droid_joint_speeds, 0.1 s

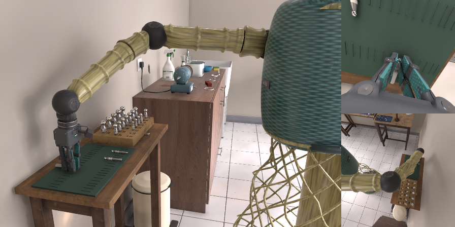R joints 97 10 57 67 106 63 -106, 902 25 30, 5 -2 -100, 37 93 0, 14. Torso joints 693. Camera 631 941 510, -9 -95 -31, -100 9 0

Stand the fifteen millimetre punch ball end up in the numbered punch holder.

[0.31, 0.20, -0.03, 0.42, -0.07, -0.03, 0.53, 1.00, 0.002]
